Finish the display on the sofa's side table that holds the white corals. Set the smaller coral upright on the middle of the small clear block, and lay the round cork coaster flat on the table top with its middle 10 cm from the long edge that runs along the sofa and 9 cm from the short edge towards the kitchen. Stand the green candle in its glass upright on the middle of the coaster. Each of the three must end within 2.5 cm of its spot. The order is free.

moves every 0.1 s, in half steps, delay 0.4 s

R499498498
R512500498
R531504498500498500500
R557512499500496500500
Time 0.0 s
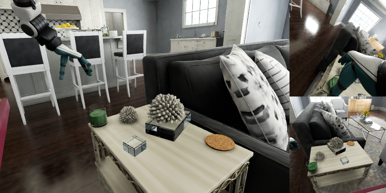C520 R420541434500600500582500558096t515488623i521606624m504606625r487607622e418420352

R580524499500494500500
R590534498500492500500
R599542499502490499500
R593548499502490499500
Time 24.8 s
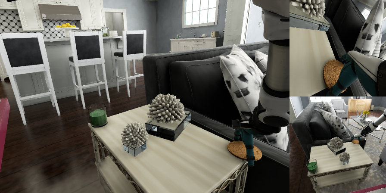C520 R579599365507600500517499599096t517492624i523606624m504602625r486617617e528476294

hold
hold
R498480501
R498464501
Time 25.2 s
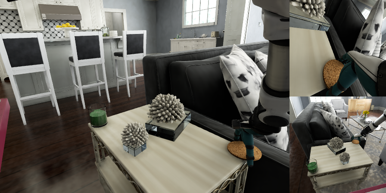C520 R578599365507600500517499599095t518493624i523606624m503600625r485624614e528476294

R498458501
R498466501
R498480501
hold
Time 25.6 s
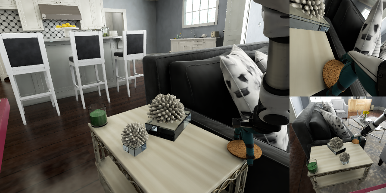C520 R578597365507600500517499599094t518494625i523606624m502600625r485626612e528475294

hold
hold
R492476503
R486456507
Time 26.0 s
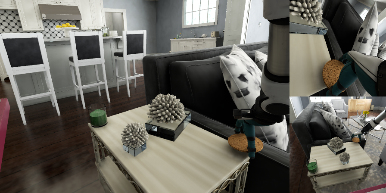C520 R578592365507600500517499599094t518494625i523606624m502600625r485626612e526469295

R469434515500502500500e482444496
R454424525500504500500
R440414534499504498500
R434418540499504498500
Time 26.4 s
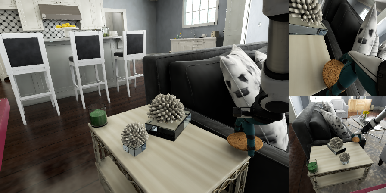C520 R578589365507600500517499599094t518494625i523606624m502600625r485626612e526468295

R429424544499504498500
R426430549499504498500
R424434554499504498500
R422440557499504498500
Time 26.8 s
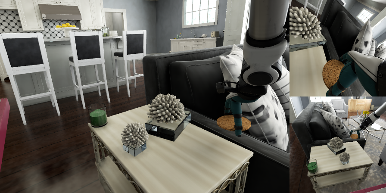C520 R568574371508600499519499598094t518494625i523606624m502600625r485626612e520454295

R420444562499504498500
R422452563499504498500
R421460566499506498500
R421466570499506498500e457472553
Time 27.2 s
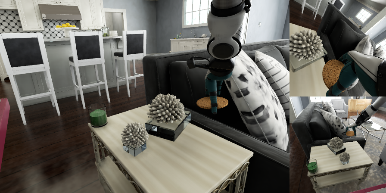C520 R552559382510600499523499597094t518494625i524606624m502599625r485626612e511439299

R420474575499506498500e454478563
R420480579499506498500e454486567
R423492578499506498500e460498569
R425500581501504496500e464508572
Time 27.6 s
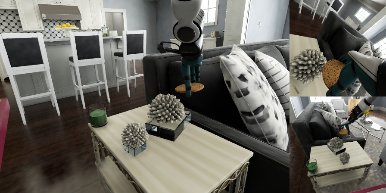C520 R536550395511599498527499596094t518494625i524606624m502599625r485626612e502430307

R427514583501504496500e473520573
R432524583499506498500e479532573
R435538582499506498500e486546575
R440546578499506496500
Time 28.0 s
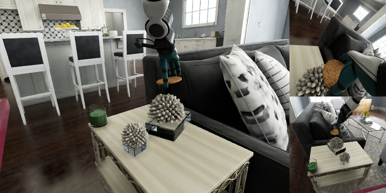C520 R520548412512599497531499595094t518494625i524606624m502599625r485626612e493427321

R447560573
R454570567501504497500
R463582557501504497500
R469588551501504497500
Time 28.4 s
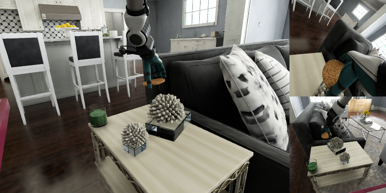C520 R506555429514599496535499594094t518494625i524606624m502599625r485626612e487433336

R476594540501504497500
R483596529
R489588517500502500500
R496570506
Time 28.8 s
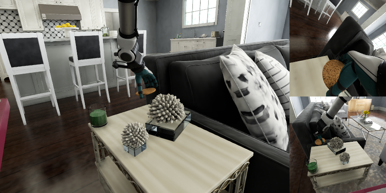C520 R498571443516599495538499593094t518494625i524606624m502599625r485626612e486448351

R496546501
R498530501501500497500
R500510500
R499502498
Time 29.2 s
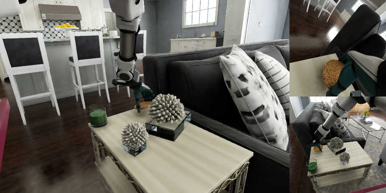C520 R494590449516599494540499592094t518494625i524606624m502599625r485626612e487467361

Rr500501500
Rt500508501
Rt501505501i500496501m500497500
Rt500502500i500499500m500499500
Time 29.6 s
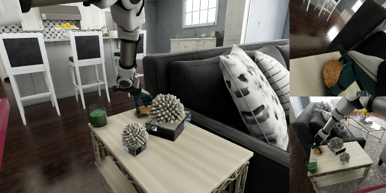C520 R494596449517598494540499592094t518494625i524606624m502599625r485626612e487473363

Rt500499500i500501499m500501500r500500499
Rt500498500i500504498m500504500r500502497
Rt500497500i500506497m500505500r500505495
Rt499485493i499513491m501519492r501509490
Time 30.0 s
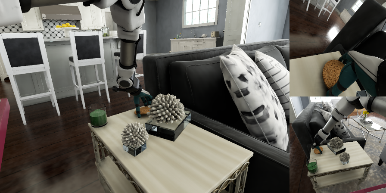C520 R494596449516598494540499592094t518494624i524605624m502599625r485627612e487473363

Rt499474485i498516489m501525485r502506493
Rt500468473r502501497
Rt498484487i499510493m501509493r501497501
Rt498497496i499506495m501505496
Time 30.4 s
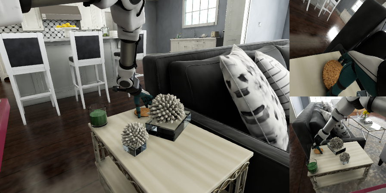C520 R494596449517598494540499592096t517490624i524611621m502604624r485631608e487474363

R500492500t498504505i499495505m501495505r501492506
R500476500t499513510i499488509m500489509r501487510
R495456498501500502500t500512509i500487509m500488509r500487510
R480434492501500504500t500511507i500487509m500487509r500488509e487442488
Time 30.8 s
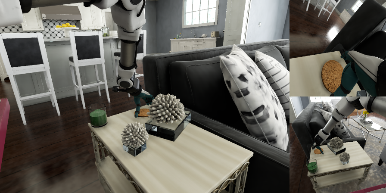C520 R494596449517598494540498592096t516463606i522627609m504628610r487632604e488474362

R465420485501500504500i500489507m500488507r500488508
R443420477502498506500t500504502i500493504m500495503r500492505
R430426469501498508500t500503502i500495502m500496502r500494503
R420438464501498508500t500505503
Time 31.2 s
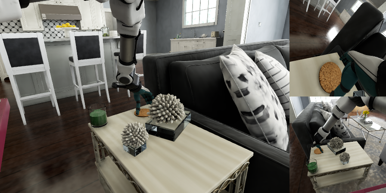C520 R494591448516599495540498592096t515475616i521616618m504617619r488619614e487470361

R413446463503498509500t500505503i500499500m500499500
R408458460503498509500t500502500i500497501m500497501
R407466458501498510500t500501500i501500500m500499500
R401476458501496508500t500503501i500501499m500501500
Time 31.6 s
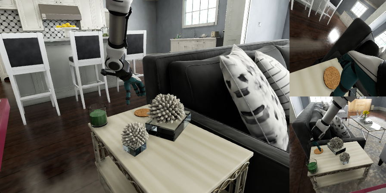C520 R481575444511599496539499592096t515481620i521607624m504608624r488609621e484455357

R403484460501496508500t500508503i500499500m500500499
R406494461501498508500t500511503i500497501m500498500
R418500465502500506500t500511503i500496502
R441506476501500504500t500509502i500495502m500497501e486504513
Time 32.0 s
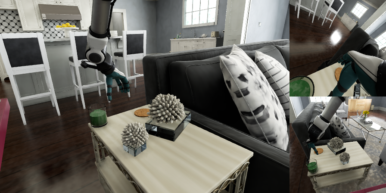C520 R462567435505600499537499593096t515485621i521605624m504606625r488608621e481445353

R463508485t500492498i500503499m500502500
R482506491
hold
hold
